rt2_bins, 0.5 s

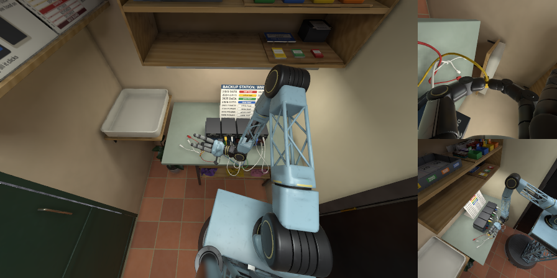R 475 427 147, 3 97 -23, -27 23 93, 3, tips 0 -16 157, 30 126 155, 0 11 159, -30 126 155. Base. Camera 8 224 999, 53 16 -83, 28 -96 0

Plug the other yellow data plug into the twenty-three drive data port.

0 167 90 111 168 175 67 255 128 128 128 128 128 128 128 128 128 128 128 128 128 128 128
